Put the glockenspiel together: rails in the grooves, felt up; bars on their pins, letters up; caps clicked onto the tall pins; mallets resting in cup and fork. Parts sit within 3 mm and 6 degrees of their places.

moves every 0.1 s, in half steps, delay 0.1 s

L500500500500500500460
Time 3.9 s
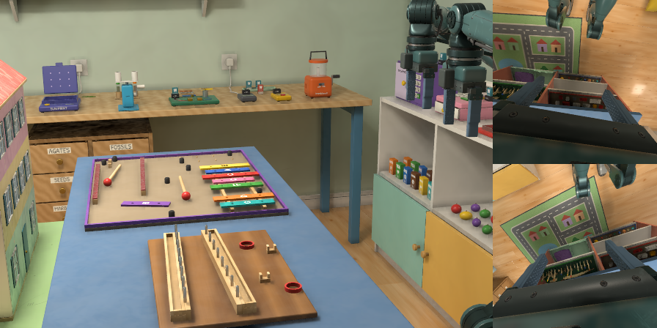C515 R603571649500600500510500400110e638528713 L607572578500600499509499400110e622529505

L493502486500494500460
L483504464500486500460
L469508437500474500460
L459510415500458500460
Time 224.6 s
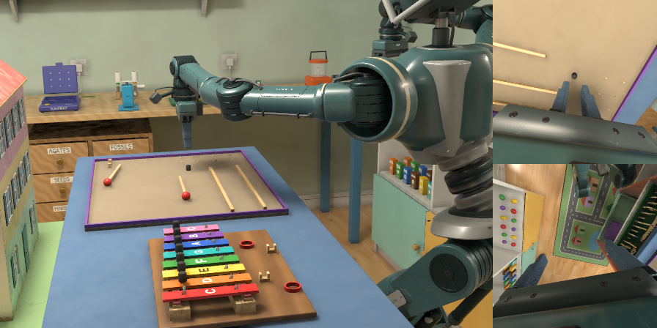C515 R600571726501600500427500432110e674528737 L456607692500600500480500598023e493563627

L499548498
L499562496
L497556499501500502500
L500546500
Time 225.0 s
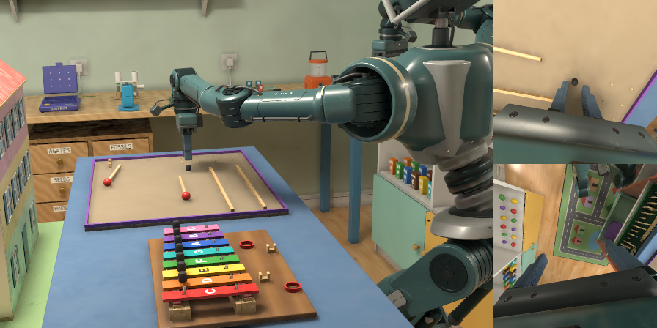C515 R600571726501600500427500432110e674528737 L456619691500600500480500598026e493568626

L500534500
L500518500
hold
L500500500
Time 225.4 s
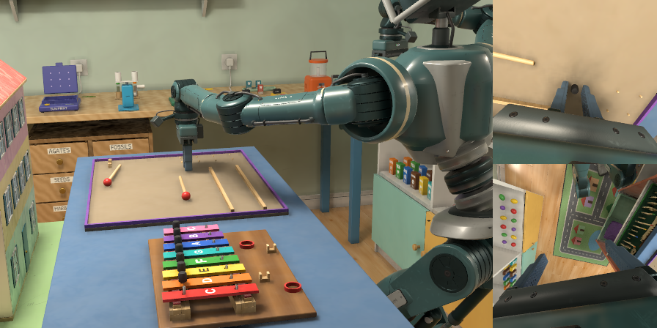C515 R600571726501600500427500432110e674528737 L456623691499600500480500598026e493570626

hold
hold
hold
L500500500500500500474
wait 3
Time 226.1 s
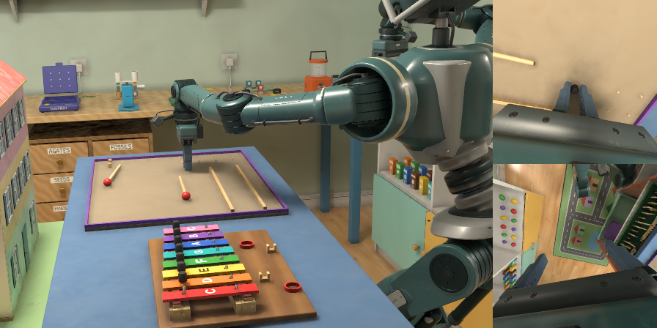C515 R600571726501600500427500432110e674528737 L456623691499600500480500598013e493570626

hold
hold
L500486500
L500460500
L502432489
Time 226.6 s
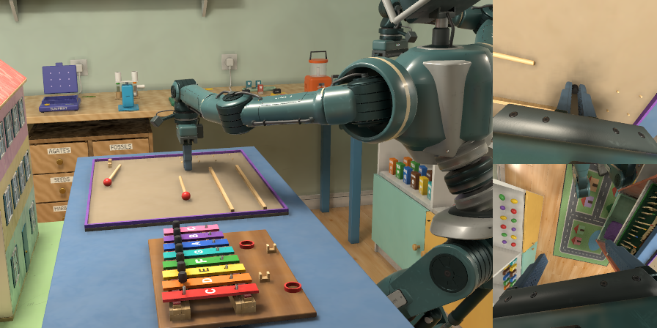C515 R600571726501600500427500432110e674528737 L456621691499600500480500598013e493569625

L504412469
L505418437
L506444402499500498500
L508474378
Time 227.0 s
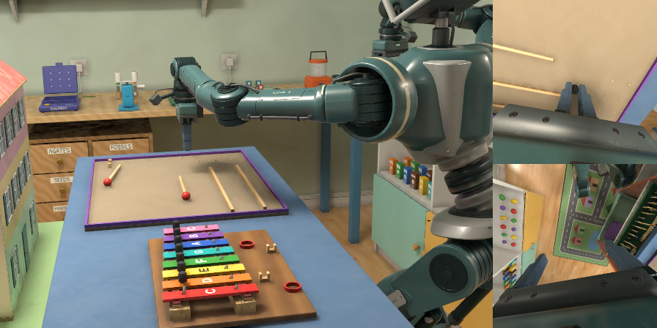C515 R601571726500600500427500432110e674528737 L457604682499600500480500598013e487564611

L512492371
L511500369
L511502369
L511502369
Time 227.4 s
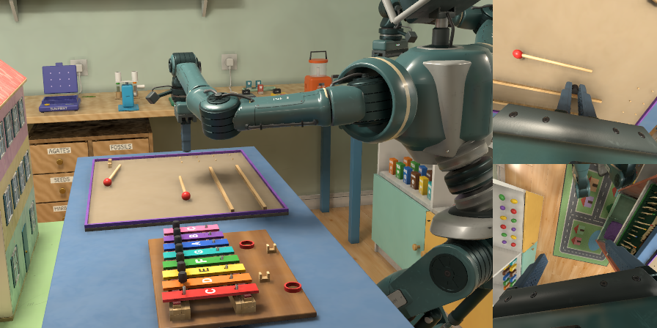C515 R600571726501600500427500432110e674528737 L459602654499600500480500598013e486566583

L511502369
L511502369
L511502369
L509502370
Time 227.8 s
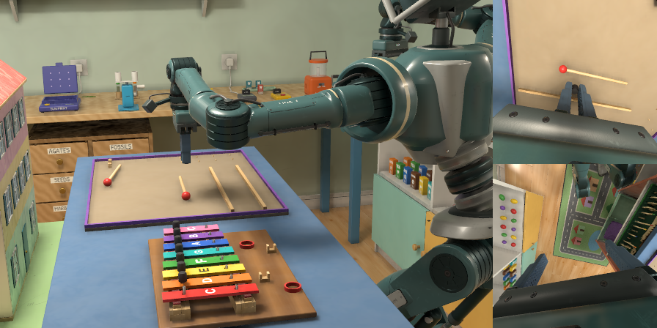C515 R600571726501600500427500432110e674528737 L462602630499600500480500598013e491564563

L509500370
L510500371
L512500371500500500500
L511500369e588460425
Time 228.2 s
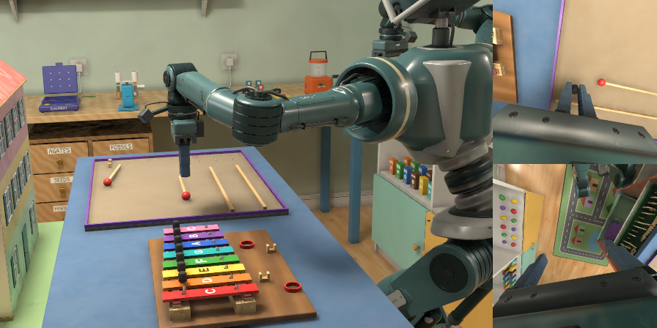C515 R600571726501600500427500432110e674528737 L464602598500600500480500598013e511553535

L509500370e584472439
L509500370
L510500371
L512500371
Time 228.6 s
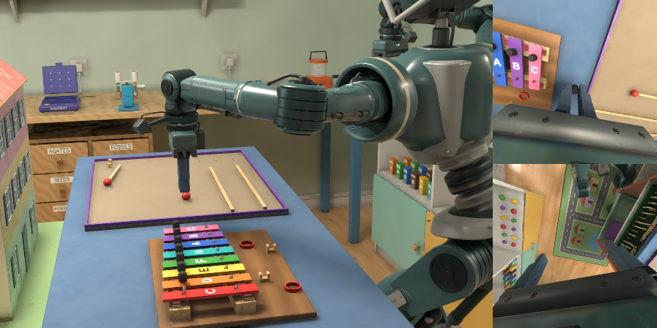C515 R600571726501600500427500432110e674528737 L467602570500600500480500598013e529547524

L511500369
L509500370e560496479
L510500371e552500484
L510502371e540502488
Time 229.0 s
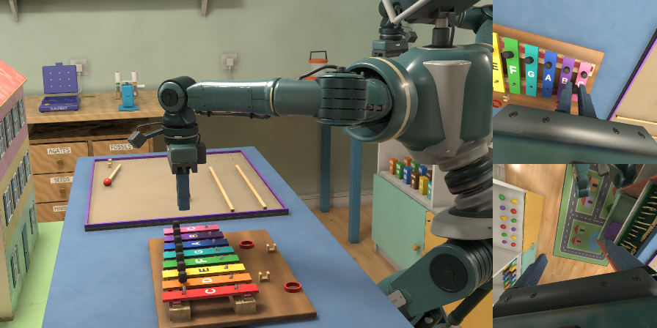C515 R601571726500600500427500432110e674528737 L469602546500600500480500598013e540545520

L509500370e529502492
L510500371e521504495
L512502371e509508497
L510502376
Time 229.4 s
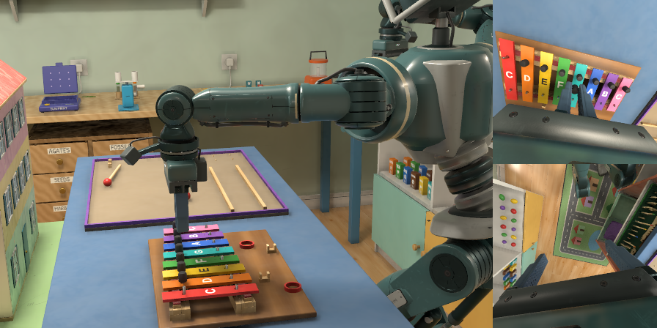C515 R600571726500600500427500432110e674528737 L472602514500600500480500598013e547547518

L508502385
L508502402
L506506420498502501500
L502512440
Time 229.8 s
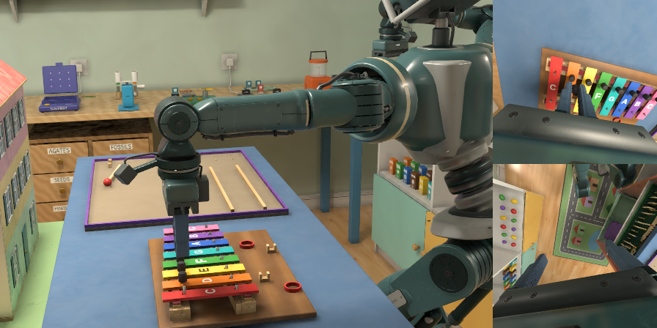C515 R600571726500600500427500432110e674528737 L474602491501600500480500598013e543548519

L500520464
L500518483
hold
hold
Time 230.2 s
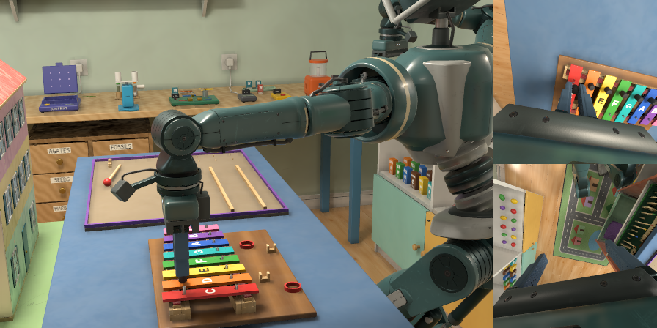C515 R600571726500600500427500432110e674528737 L475606484500600500481500598013e541550519

hold
hold
L500500500
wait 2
L500508500
L500516500
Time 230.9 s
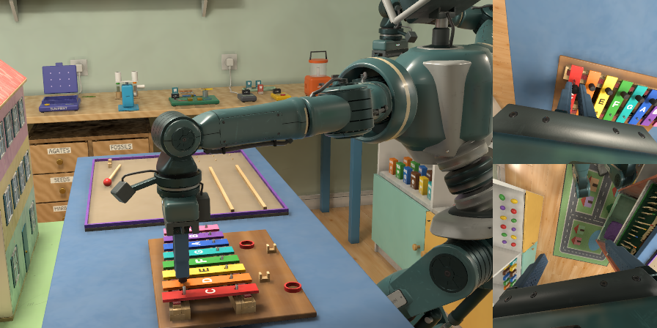C515 R600571726501600500427500432110e674528737 L475606484500600500481500598013e541550519

L500518500
L502516499
L500512500
L500508500
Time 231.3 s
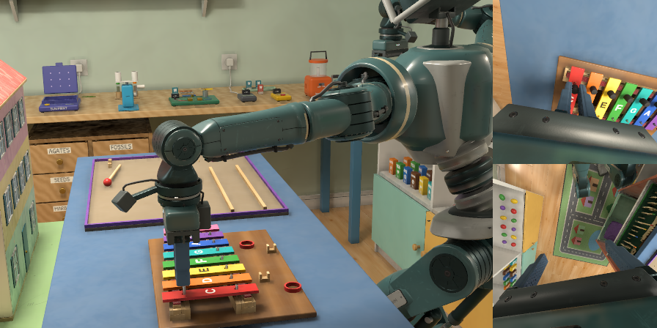C515 R600571726501600500427500432110e674528737 L475610484500600500481500598013e541551519

L500508500
L500508500
L500508500
L500508500
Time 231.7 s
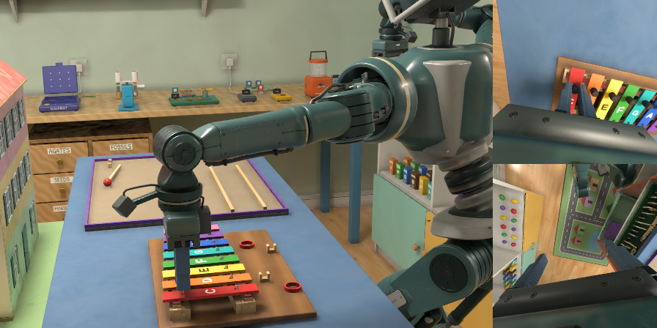C515 R600571726501600500427500432110e674528737 L475611484500600500481500598013e541552519

L500508500
L500506500
hold
hold
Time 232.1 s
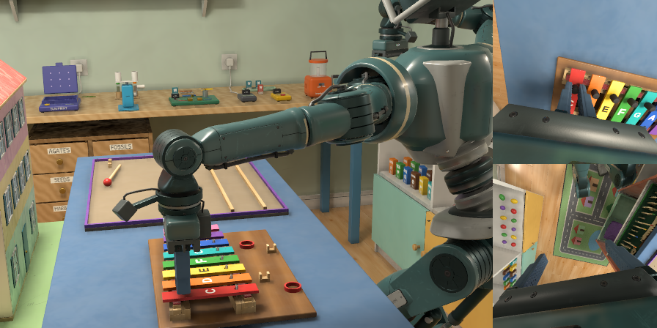C515 R600571726501600500427500432110e674528737 L475613484500600500481500598013e541552519

L500500500500500500510
hold
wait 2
L499498498
L500488500
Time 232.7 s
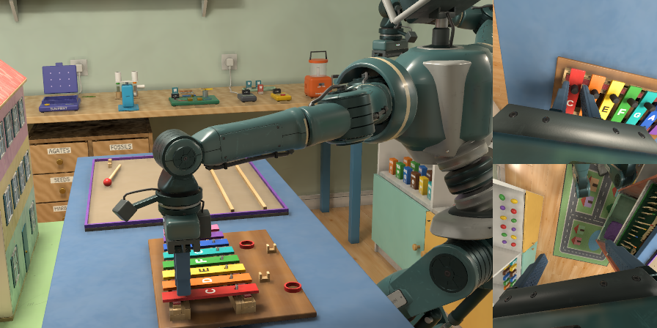C515 R600571726501600500427500432110e674528737 L475613484500600500481500598023e541552519

L500476500
L502472499
L502478499
L500488500
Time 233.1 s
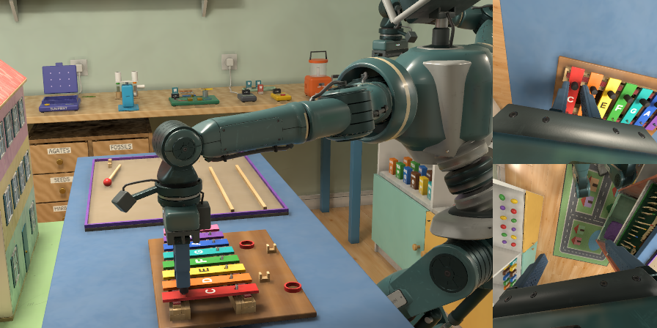C515 R601571726501600500427500432110e674528737 L475609484500600500481500598023e541550519

hold
hold
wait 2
L500500500500500500477
hold
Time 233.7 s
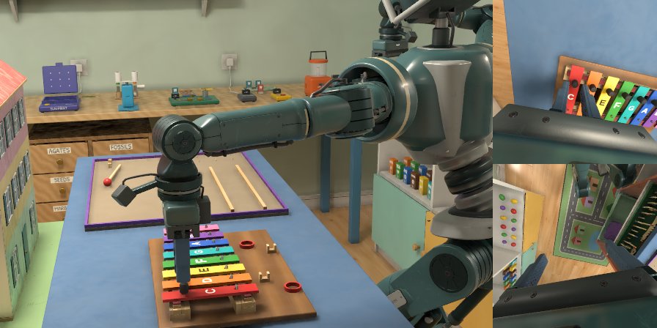C515 R600571726501600500427500432110e674528737 L475607484500600500481500598023e541550519

hold
hold
hold
hold
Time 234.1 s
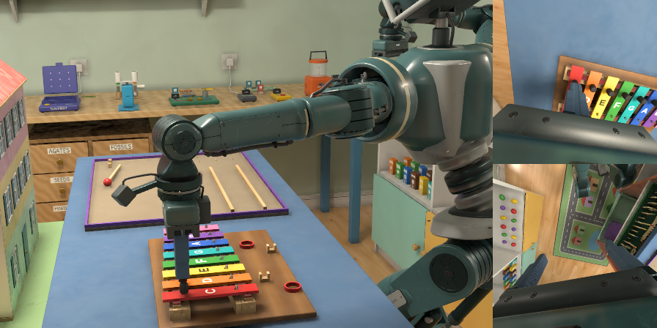C515 R600571726501600500427500432110e674528737 L475607484500600500481500598000e541550519

L502504499
L502510499
L502514499501498502500e505514496
L500516500
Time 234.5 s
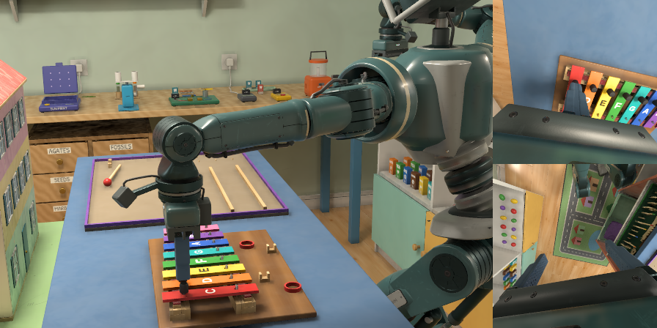C515 R600571726501600500427500432110e674528737 L475608483500600500481500598000e542551519

L500512500500500500500
hold
hold
hold
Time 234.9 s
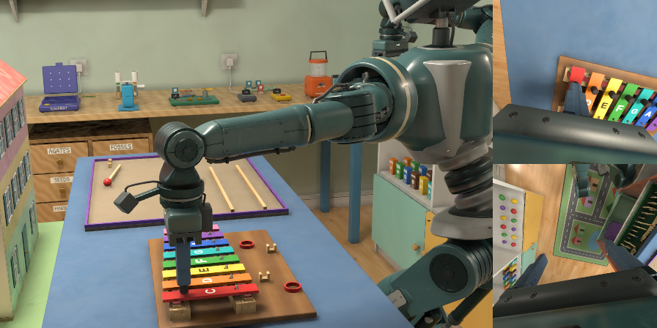C515 R601571726500600500427500432110e674528737 L475610483500600500480500598000e542552519

L501512502
L500520500
L500526500
L498528501
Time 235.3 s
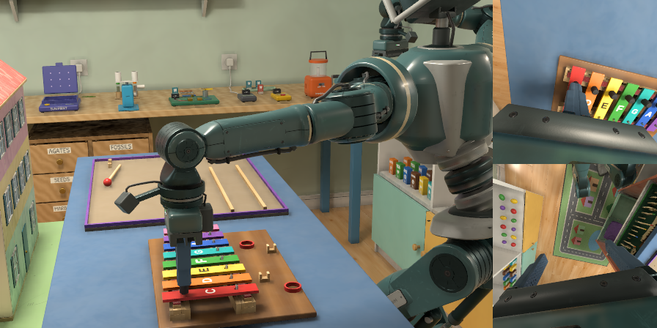C515 R601571726500600500427500432110e674528737 L475610483499600500480500598000e542552518

hold
L498530501
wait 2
L500520500
L501508502
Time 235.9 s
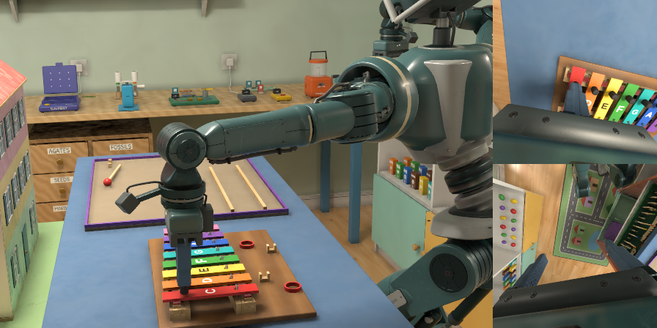C515 R601572726500600500427500432110e674528737 L475610483499600499480500598000e542552518

L499498504
L498488513
L494486542
L490492563
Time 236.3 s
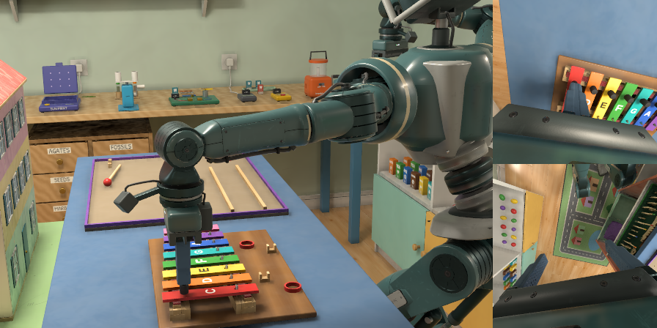C515 R600571725501600500427500432110e674528736 L475609485500600500481500598000e542551518

L493508547
L498518518
L501520502
L500520500
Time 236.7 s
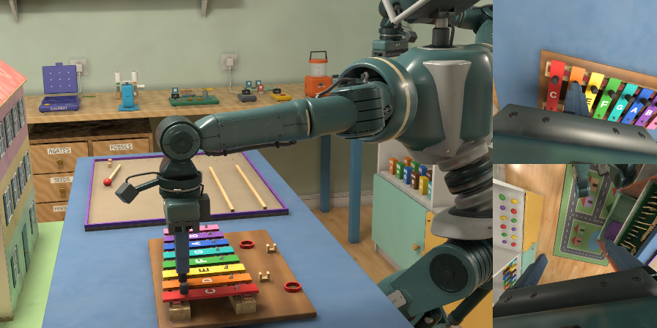C515 R600571726501600500427500432110e673528737 L474610493500600500481500598000e545550518

L499526498
L499530498
Le497516499
hold
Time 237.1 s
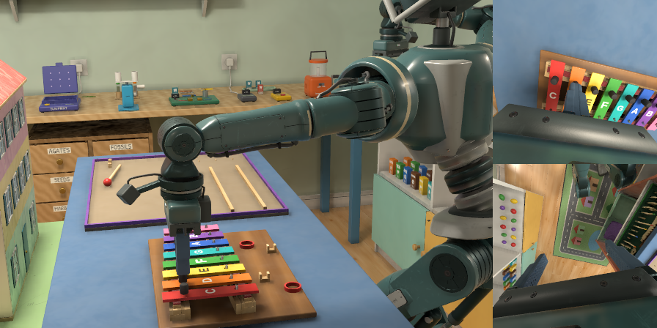C515 R601571726500600500427500432110e674528737 L474610493499600500480500598000e545551518

hold
hold
L500520500
L498508501
L499498504
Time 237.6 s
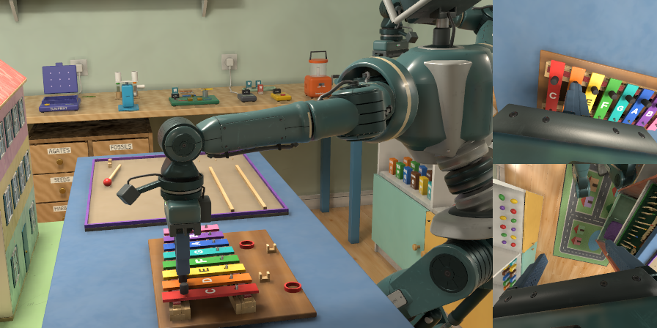C515 R601571726500600500427500432110e674528737 L474610493499600500480500598000e545551518

L498488511
L493486541
L490494563
L493508547
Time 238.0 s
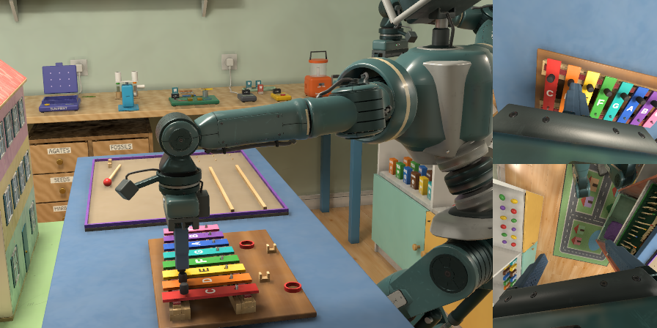C515 R601571725501600500427500432110e673528736 L473608497500600500481500598000e546549518

L497518516
L500520500
L500520500
L500526500
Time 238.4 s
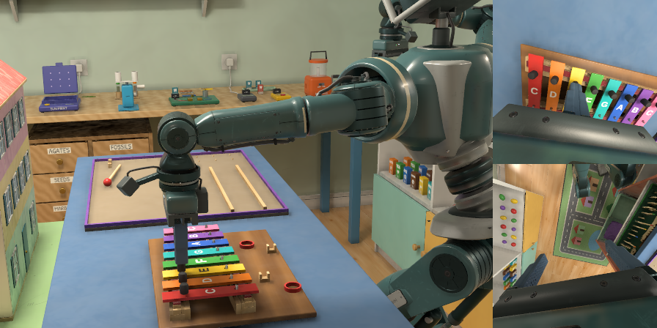C515 R601571726500600500427500432110e673528736 L472610503499600500480500598000e546549518

L499532498e497516499
hold
hold
hold
